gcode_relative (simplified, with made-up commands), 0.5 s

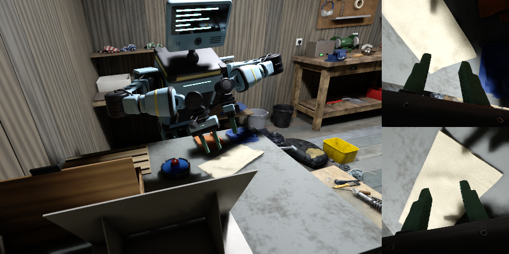R 583 -154 98, 34 18 -92, -52 -78 -35, 40. L 495 18 95, 43 1 -90, -73 59 -34, 40. Base. Camera 1261 -553 558, -83 38 -42, 44 89 -7

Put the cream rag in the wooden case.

T1 G91 G1 X22.1 Y35.8 Z-14.2 A-7.7 B1.2 C15.8 S39.9
T2 G91 G1 X6.3 Y-28.9 Z-14.3 A7.6 B2.2 C-13.6 S39.8
